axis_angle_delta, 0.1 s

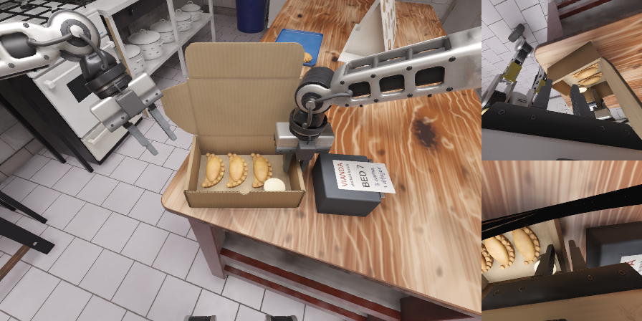R 440 -128 42, -1 0 -100, 1 -100 0, 28. L 428 160 140, -20 -43 -88, 67 -71 20, 36. Base. Head 0 52. Camera 116 0 473, 62 0 -78, 0 -100 0

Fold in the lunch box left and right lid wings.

right position: -0.7 -0.2 4.3; rotation: 0.44 0.21 -0.87 1.7
left position: 1.2 1.3 0.9; rotation: -0.44 0.43 0.79 16.2
base: 0.0 0.0 0.0
head: 0.0 -0.1
